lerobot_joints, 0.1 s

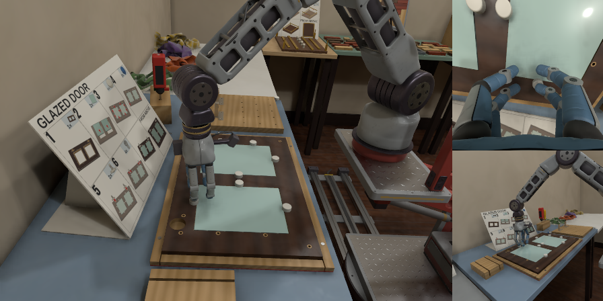R joints -25 41 92 1 51 -78, 834 258 867, -6 -1 -100, -21 98 0, 28, tips 19 -22 147, 18 22 147, -18 21 146, -18 -22 146. Torso joints 367. Base. Camera 801 875 1356, -3 -85 -53, -100 0 5
{"j1.pos": -25.2, "j2.pos": 40.6, "j3.pos": 92.1, "j4.pos": 1.4, "j5.pos": 50.6, "j6.pos": -77.6, "grip.pos": 22, "thumb_x.pos": 18.6, "thumb_y.pos": -21.9, "thumb_z.pos": 146.8, "index_x.pos": 18.4, "index_y.pos": 21.9, "index_z.pos": 146.7, "middle_x.pos": -18.4, "middle_y.pos": 20.8, "middle_z.pos": 145.9, "ring_x.pos": -18.4, "ring_y.pos": -21.7, "ring_z.pos": 146.4, "t1.pos": 367.1, "forward.pos": 0.0, "left.pos": 0.0, "turn_left.pos": 0.0}

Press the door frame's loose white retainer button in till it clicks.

{"j1.pos": -25.3, "j2.pos": 41.3, "j3.pos": 92.0, "j4.pos": 1.2, "j5.pos": 50.4, "j6.pos": -77.4, "grip.pos": 22, "thumb_x.pos": 18.6, "thumb_y.pos": -22.0, "thumb_z.pos": 146.8, "index_x.pos": 18.4, "index_y.pos": 22.4, "index_z.pos": 146.5, "middle_x.pos": -18.4, "middle_y.pos": 22.0, "middle_z.pos": 147.0, "ring_x.pos": -18.4, "ring_y.pos": -22.3, "ring_z.pos": 146.3, "t1.pos": 366.9, "forward.pos": 0.0, "left.pos": 0.0, "turn_left.pos": 0.0}
